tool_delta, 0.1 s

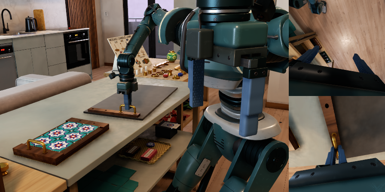R -85 425 1243, 0 100 1, 38 -1 93, 10. L 100 140 382, 0 100 0, 36 0 -93, 110. Base. Camera 479, -1 29 96, 100 3 0

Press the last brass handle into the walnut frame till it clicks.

R500500500500500500490 B500500500
